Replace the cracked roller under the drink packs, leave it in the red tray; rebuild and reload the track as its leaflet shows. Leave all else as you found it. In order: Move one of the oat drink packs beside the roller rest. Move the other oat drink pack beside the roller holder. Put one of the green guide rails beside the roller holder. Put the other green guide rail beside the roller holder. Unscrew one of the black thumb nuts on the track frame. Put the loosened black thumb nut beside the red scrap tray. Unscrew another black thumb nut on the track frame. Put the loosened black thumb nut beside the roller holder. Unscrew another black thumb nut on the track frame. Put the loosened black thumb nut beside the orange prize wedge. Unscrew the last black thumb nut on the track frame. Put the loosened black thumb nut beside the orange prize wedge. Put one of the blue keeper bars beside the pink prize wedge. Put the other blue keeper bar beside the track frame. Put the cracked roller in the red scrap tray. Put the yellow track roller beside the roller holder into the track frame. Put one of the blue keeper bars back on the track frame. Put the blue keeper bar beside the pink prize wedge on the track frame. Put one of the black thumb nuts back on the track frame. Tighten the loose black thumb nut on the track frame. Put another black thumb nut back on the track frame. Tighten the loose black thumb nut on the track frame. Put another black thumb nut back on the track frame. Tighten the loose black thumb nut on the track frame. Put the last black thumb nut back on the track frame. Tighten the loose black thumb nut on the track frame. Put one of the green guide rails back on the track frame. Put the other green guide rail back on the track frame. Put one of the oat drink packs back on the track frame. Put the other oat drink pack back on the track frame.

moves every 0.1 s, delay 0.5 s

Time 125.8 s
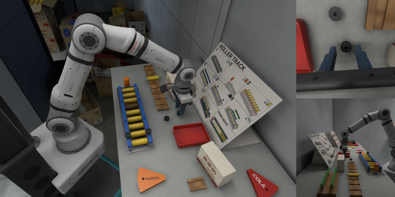C544 R535663397500600500485500599038e453561383

R461488473500551500500
R461489473500551501500
R461490473500551501500
R461491473500551501500
R461492473500551501500
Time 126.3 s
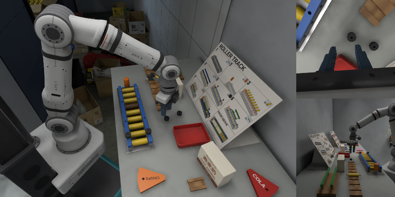C544 R516654383501600500571499570038e432553377

R461495473500550500500
R462499474500549500500
R467505477500545501500
R478514484500535501500
R488517491500524501500
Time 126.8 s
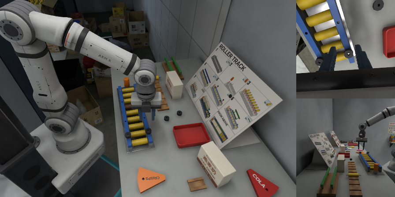C544 R494649368500600500598500481038e410551375

R496510496499512501500
R499502499499503500500
hold
hold
R501500500
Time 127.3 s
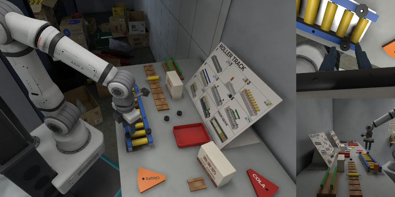C544 R480653358500600501560501420038e399551377

hold
R501500500
hold
hold
hold
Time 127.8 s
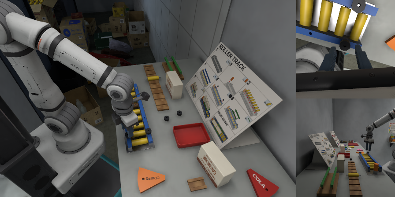C544 R479654358500600500558500419038e399551377

R500508501
R499517501
R499519501
R499515501
R500508500
hold
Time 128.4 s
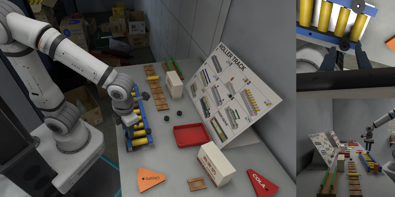C544 R480655358500600500558500419038e400551377

R500500500
hold
hold
hold
hold
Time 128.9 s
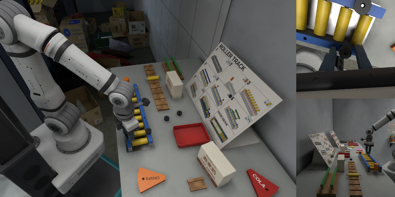C544 R479661358500600500558500419038e404551376

R499499500
hold
hold
hold
R500500500500500500476
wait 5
